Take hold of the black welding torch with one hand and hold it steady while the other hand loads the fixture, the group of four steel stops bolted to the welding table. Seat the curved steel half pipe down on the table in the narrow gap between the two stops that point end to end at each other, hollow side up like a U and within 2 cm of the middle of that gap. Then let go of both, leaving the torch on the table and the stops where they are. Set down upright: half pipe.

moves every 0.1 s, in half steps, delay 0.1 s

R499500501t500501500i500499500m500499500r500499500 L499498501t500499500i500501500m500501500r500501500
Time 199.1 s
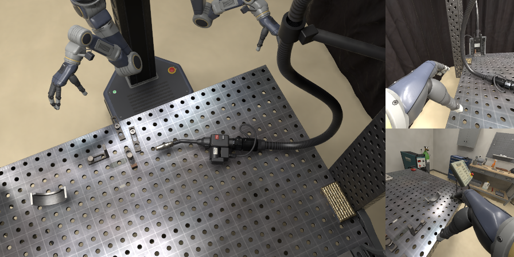C566 R393891449517585449423479440096t515488623i521606624m504606625r487607622l472604602e439920506 L585902513500577436421540547096t515512623i521394624m504394625r487393622l472396602e519932580

R497502497500496503500t500509501i500491501m500491500r500491500l500493504 L497500497501500499500t500491501i500509501m500509500r500509500l500507504
R497504492500488508500t500511501i500487501m500488500r500488500l500491505 L493500490504502496500t500489501i500513501m500512500r500512500l500509505
R497506486500482514500t500515501i500486501m500488500r500488500l501491504 L488500483504502493500t500492501i500507501m500512500r500512500l501509504
R497508480502478518500t500513500i500488500m500488500r500488500l501490504 L485502478505504491500t500494500i500505500m500505500r500505500l501504502
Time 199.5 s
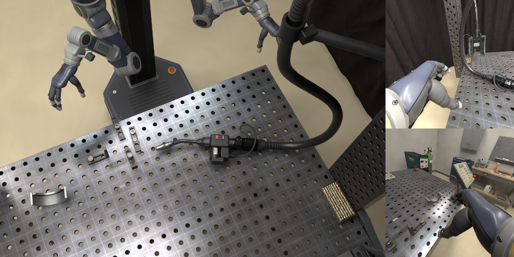C566 R392891447516586451428476435084t515497624i521595625m504597625r487597622l472597606e438920506 L584902512501578437423540549084t515503624i521405625m504403625r487403622l472403606e519932580

R497512477502474521500t500513500i500488500m500488500r500488500l500492503 L484504473508504491500t500496500i500502500m500501500r500503500l500502501
R498512476502470521500t500513500i500489500m500488500r500488500l500487502 L482504469508504489500t500488501i500506500m500501500r500501500
R498512476500470523500t500513500i500488500m500488500r500488500l500487501 L481504465510506487500t500496500i500501500m500502500
R498512476500470523500t500511500i500488500m500488500r500488500l500490500 L478506462510506487500t500501500i500499500m500501500
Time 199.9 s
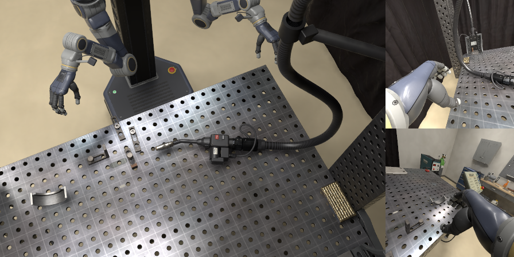C566 R392894442512589455447467422053t515513624i521580626m504582625r488582622l473584610e433923507 L581903505505581442427543554072t515495625i521409626m504407625r488407622l472406607e519932579

R497512475500470523500t500508500i500494500m500490500r500493500l500492499 L478506462511506486500i500498500
R497512475500470523500t500502500i500496500m500495500r500495500l500497499 L479506461511506486500t500504500
R498512476500472523500t500502500m500497500r500497500l500496500 L479506461511506486500
R500510475500472523500t500502499i500496499 L478506459511506486500
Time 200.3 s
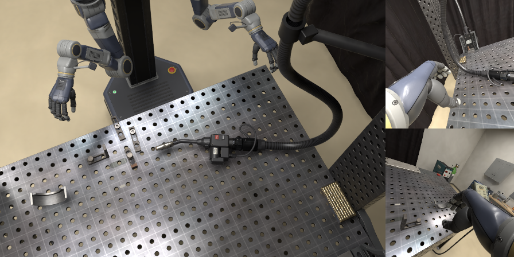C566 R392897436506591458473461412035t515522624i521571626m504572625r488573622l473574609e429924506 L577905496511585449435545561075t515498625i521408626m504408625r488407622l472406608e520932578

R500510475500470523500t501508498i500494499m500497499 L478504459511504486500
R498512476500470523500t500502500i500498500m500499500 L478504462511504486500
R500512477502470521500t500499501i500502501 L478506462510506487500
R498512476502470521500 L479506461511506488500
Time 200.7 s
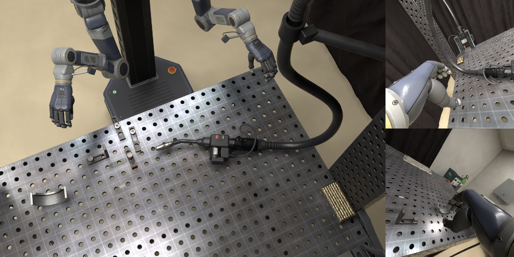C566 R391900431499591459500459409027t515526624i521567625m504570625r488571622l472573610e425924504 L572906488519588456442547567076t515499625i521408626m504408625r488407622l472406608e522931575

R498512476500470523500i500502500m500501500 L479506461512506487500
R498512476500472523500 L478506459511506486500
R500510477500472523500 L478508462511506486500
R498512479500470523500 L478506462511506486500
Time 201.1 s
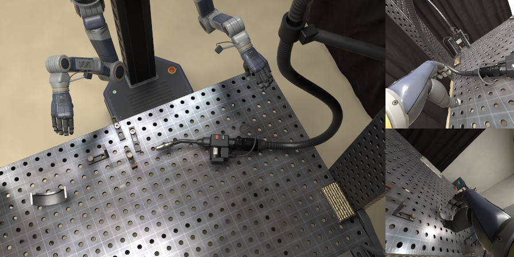C566 R391903425492591460527463411032t515523625i521570625m504571625r488571622l472573610e422923500 L568908479526589462450546574076t515499625i521408626m504408625r488407622l472406608e526930571

R500512477500470523500 L478506462511506486500
R498512476502470524500 L479506461511506486500
R498512476502470524500e491488478 L478508459510506487500e524486475
R500512477500470523500 L478506459510506487500
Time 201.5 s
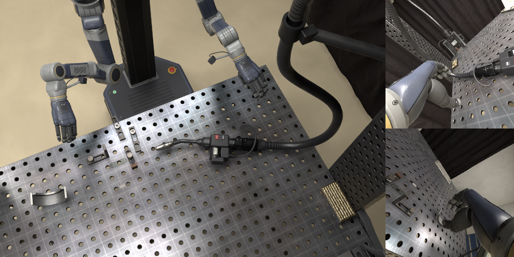C566 R390906419485590459553472420032t515523625i521570625m504571625r488571622l472573610e418922496 L564910470534589469458544580076t515499625i521408626m504408625r488407622l472406608e529928566

R500512477502470521500 L479506464511506486500
R498512479502472521500 L478506462511506486500
R498512479500472523500 L479508461511506486500
R500512477500470523500 L479508461511506486500
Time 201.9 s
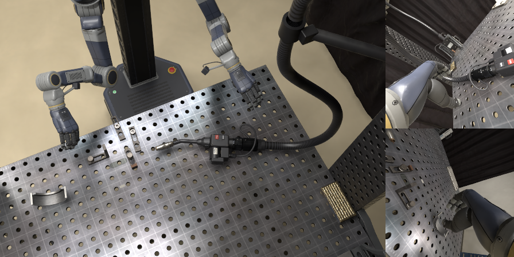C566 R390909414480587456573484434032t515523625i521570625m504571625r488571622l472573610e415919492 L560912461542587475466541585076t515499625i521408626m504408625r488407622l472406608e534924560

R500512477500470523500 L478506462511506488500
R498512476500470523500 L478506462511506488500
R500512477502470524500 L481508462511506486500
R500510477502470524500 L481508462511506486500
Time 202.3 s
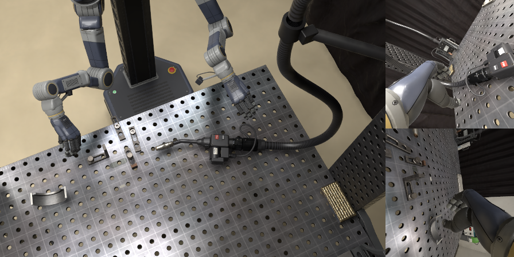C566 R390912408475584451588499453032t515523625i521570625m504571625r488571622l472573610e411917488 L555913452550585481474536590076t515499625i521408626m504408625r488407622l472406608e536920553

R498512479500472523500 L478506462510506487500
R498512479500472523500 L478508462510506487500
R498512479502470521500 L481510462511506486500
R500512477502470521500 L482512464511506486500
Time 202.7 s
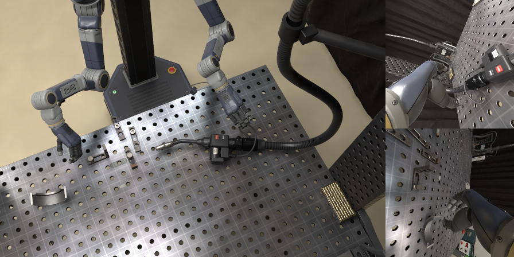C566 R389915402472580447595516473032t515523625i521570625m504571625r488571622l472573610e408914485 L551915444558580485481530593076t515499625i521408626m504408625r488407622l472406608e536916545

R500512477500470523500 L485518466510506487500
R500510477500470523500 L488524469508506489500
R498510479500470523500 L492528473505504491500
R498512479500470523500 L497534480506504494500
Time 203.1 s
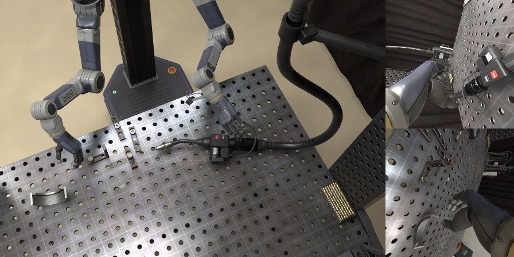C566 R389917396472576441595532496032t515523625i521570625m504571625r488571622l472573610e404911481 L548920436565576489488524596076t515499625i521408626m504408625r488407622l472406608e535912538

R498520476500472523500 L504534487
R494528472502474521500 L508534494e503500503
R488542469500480517500 L508532500
R484554468499488510500 L510530501
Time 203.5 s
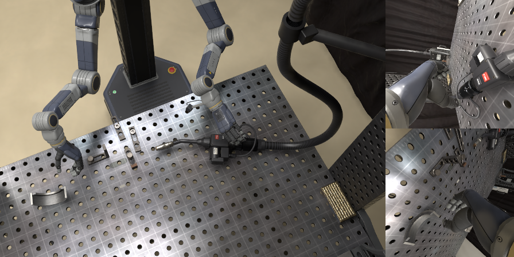C566 R388923390472572436587547515032t515523625i521570625m504571625r488571622l472573610e401907478 L549928433566574490490523597076t515499625i521408626m504408625r488407622l472406608e535912537

R485554472500494506500 L507524501
R488544478 L504518501
R491526489 L503510503
hold
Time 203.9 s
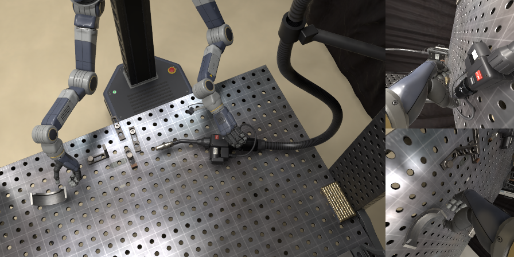C566 R384934383472571435584550519032t515523625i521570625m504571625r488571622l472573610e398906477 L550933433566575490490523597076t515499625i521408626m504408625r488407622l472406608e534913538

R501498504499500499500
hold
hold
R501498501
hold
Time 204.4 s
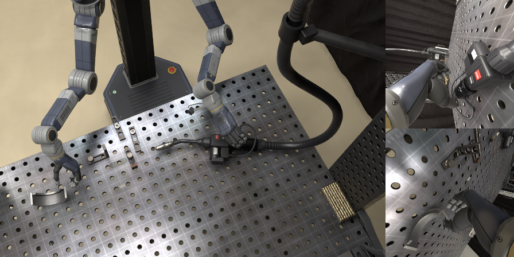C566 R384935383473571435585550519032t515523625i521570625m504571625r488571622l472573610e398906477 L550933433566575489490523597076t515499625i521408626m504408625r488407622l472406608e534913539

hold
L501496504
hold
hold
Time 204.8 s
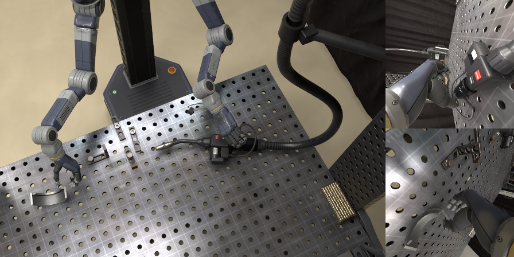C566 R384935383473571435585550519032t515523625i521570625m504571625r488571622l472573610e398906477 L550933433566575489490523597076t515499625i521408626m504408625r488407622l472406608e534913539

R500500503 L503502503
R497514494 L507518501
R493528485 L510534501
R491534480 L511544500
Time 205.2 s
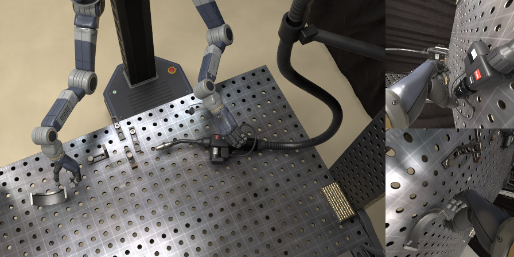C566 R384936382473571435585550519032t515523625i521570625m504571625r488571622l472573610e398905477 L551934433566575489490523597076t515499625i521408626m504408625r488407622l472406608e534913539

R491536480 L513544498
R493532485 L511538500
R494526489 L510530501
R494520492 L507526501
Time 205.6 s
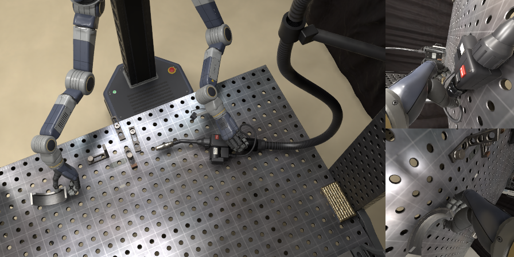C566 R382944378473571435585550519032t515523625i521570625m504571625r488571622l472573610e396902475 L554943432566575490490523597076t515499625i521408626m504408625r488407622l472406608e533915540

R494516494 L507522501
R497510497 L504512501
hold
hold
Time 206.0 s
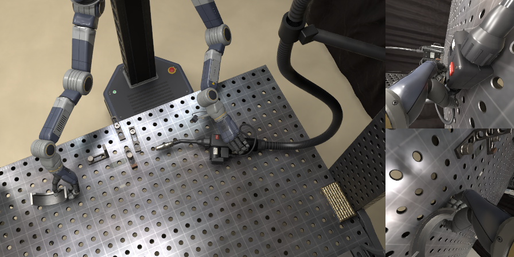C566 R381949376473571435585550519032t515523625i521570625m504571625r488571622l472573610e395900474 L555948431566575489490523597076t515499625i521408626m504408625r488407622l472406608e533915540

L501498504
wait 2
R501496504
R503494506
hold
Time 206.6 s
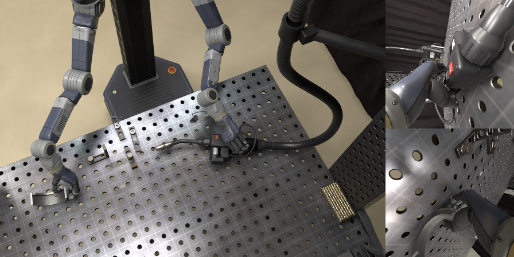C566 R381948376473571435585550519032t515523625i521570625m504571625r488571622l472573610e395900474 L555948432566575489490523597076t515499625i521408626m504408625r488407622l472406608e533915540

hold
hold
Rt500506500i500495500m500495500r500495500l500496500 Lt500493500i500507500m500508500r500508500l500508502
Lt500489500i500511500m500512500r500512500l500511502
Rt500506500i500495500m500495500r500495500l500495500 Li500511500m500512500r500512500l500511501
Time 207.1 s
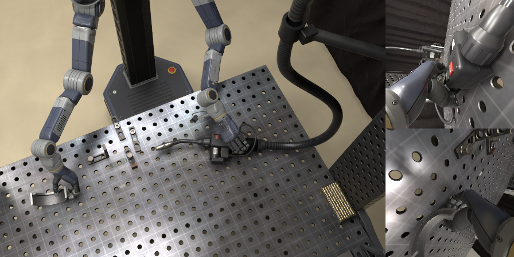C566 R381948376473571435585550519027t515526625i521568625m504569625r488569622l472571610e395900474 L555948432566575489490523597069t515496625i521411626m504411625r488411622l472411609e533915540

Rt500505500i500495500m500495500r500495500l500495500 Lt500490500i500511500m500512500r500511500l500510500
Rt500505500i500495500m500495500r500495500l500494500 Lt500496500i500500499m500501500r500505500l500503500
Rt500505500i500495500m500495500r500495500l500494500 Lt500495499i500503499m500502499r500502500
Rt500505500i500494500m500495500r500494500l500494500 Lt501482497i500509499m500504498
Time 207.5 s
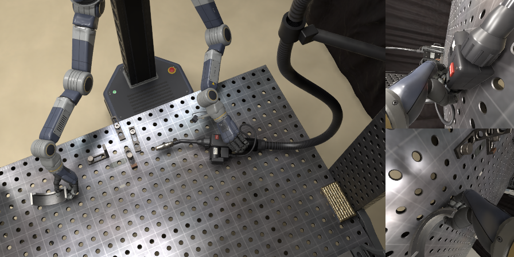C566 R381948376473571435585550519015t515532625i521561626m504562625r488562622l472564610e395900474 L555948431566574489490523597053t515487625i521418625m504418626r488423622l472421609e533915540

Rt500505500i500495500m500495500r500495500l500494500 Lt502470493i499518498m500510498
Rt500505500i500494500m500494500r500494500l500494500 Lt503470493i499519498m500511498
Rt500507498i500496499m500498499r500498499 Lt503468491i499523496m500515497r500503500l500504500
Rt502521492i499490496m500496497r500496498 Lt503468491i499524496m501516497r500506500l500506500
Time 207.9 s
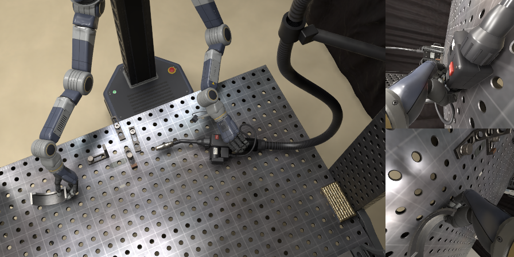C566 R381948376473571435585550519009t515534625i521558626m504558626r487558623l472557610e395900474 L555948432566575489490523597050t515483624i521419625m504418625r488422622l472420610e533915540

Rt504533484i499484492m501493495r501494498 Lt503467491
R502496513500498500500t504532483i499481491m501491495r501495498 Lr500505499
R506494528500494500500t503527486i499479490m501490495r501495498l500498500 Lt503468491i499521496m500514497
R509496545500490500500i497478490 Lt503470492i500520496m500513497
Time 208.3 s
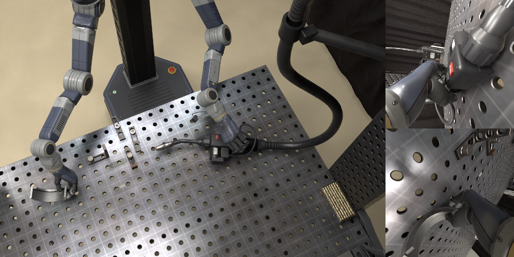C566 R381948377474571435584550520000t517543622i524558626m505558625r488556622l472556610e395901474 L555948431566574489490523597049t515484624i521420625m504419625r487425622l472426610e533915540

R512496559499486501500t502525487e519548535 Lt503472493i500519497m500512498r501503500
R513498568499486501500r500497499 Lt503474494i499518497r501502500
R511498566500486500500 Lt503475494i499517497
R510498556500488500500 Lt502476495
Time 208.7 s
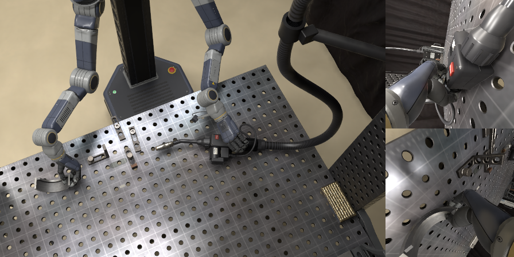C566 R383948389480571432582550528000t516542622i522558626m505557624r488555621l472554610e398911482 L555948431566574489490523597049t515484624i521420625m504419626r488425622l472426610e533915540

R506498542500492500500 Lm500511498
R506498528500494500500 Lt502477495i499516498
R503498514
hold
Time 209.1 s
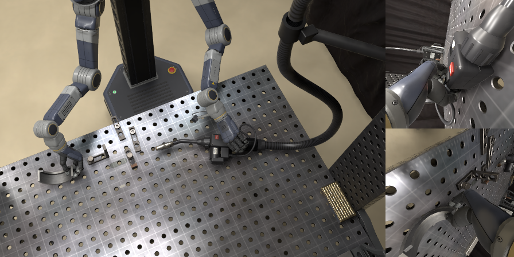C566 R385948397485571431580550534000t517542622i522558626m505557624r487555621l472554610e399917488 L555948431566574489490523597050t515484624i521420625m504419626r488425622l472426610e533915540

Lt503476495i499517498m500512498
Lt503474494i499518497
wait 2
R499498504 L501500504500498500500
hold
Rt501524488i497477489r501496499 Lt503475494
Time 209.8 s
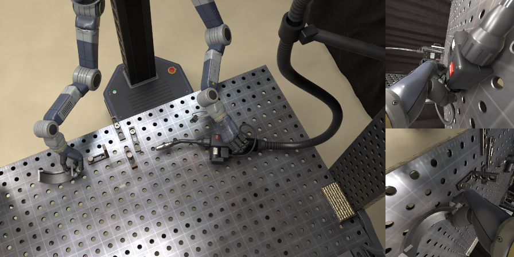C566 R385948397485571431580550534000t517542622i522558626m505557624r487555621l472554610e399917488 L555948431566574489490523597050t515484624i521420626m504419626r488425622l472426610e533915540

hold
hold
R500498503t500513495i498488496m500495498r500498499
Rt500501500i499500500m500500501r499500500
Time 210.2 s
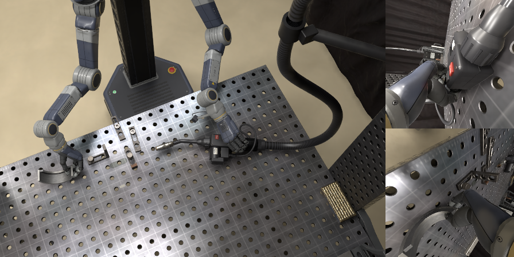C566 R385948397485571431580550534000t517542622i523558626m505557624r488555621l472554610e399917488 L555948431566574489490523597050t515484624i521420626m504419626r488425622l472426610e533915540

Rt500499500i499502500m500502500r500502500l500502500
Rt500498500i500503500m500503500r500503500l500503500
Rt500497499i500503499m500503499r500504500l500505500
R500496503500500500500t500490500i500507499m500508499r500511500l500510500
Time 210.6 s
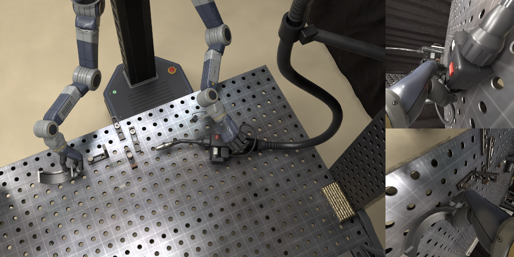C566 R385948397485571431580550534005t516540623i522561626m505560625r487557622l472555610e399917488 L555948431566574489490523597050t515484624i521420626m504419626r488425622l472426610e533915540

Rt499485501i499510499m500511500r500509500l500513500
Ri499508500m499508501r500509500
Rt499492501r500505500l501508500
Rr500504500l501505500
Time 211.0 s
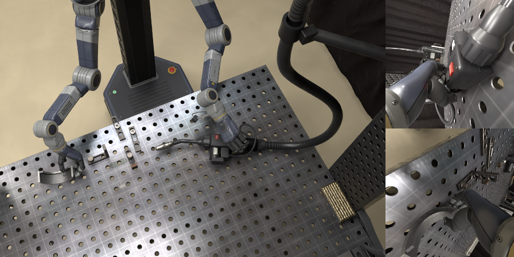C566 R385948397485571431580550534027t516527623i522570625m505570625r487567622l472568610e399917488 L555948431566574489490523597050t515484624i521420626m504419626r488425622l472426610e533915540

R503498503501502501500t500498501
R501498501507506504500
R503496500514510508500
R503494500519512510500
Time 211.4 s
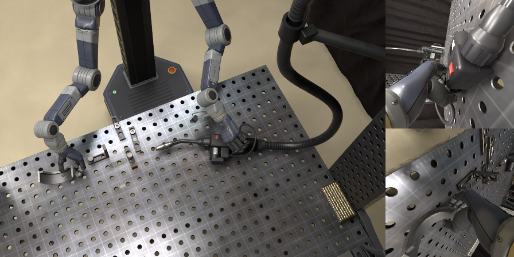C566 R385948397482573434580550533032t515523624i521571625m504570626r487571622l473573610e399916487 L555948431566574489490523597050t515484624i521420626m504419626r488425622l472426610e533915540

R503496500520514511500
R501496499521516512500
R501496499521516512500
R501496499521516512500
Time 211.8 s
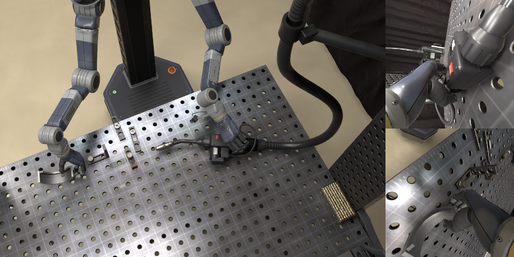C566 R384948396470580448579551533032t515523625i521571625m504570626r487571622l473573610e399911482 L555948431566574489490523597050t515484624i521420626m504419626r488425622l472426610e533915540

R501496499523514511500
R501496499523514511500
R503496500517512511500
R501496501514510508500
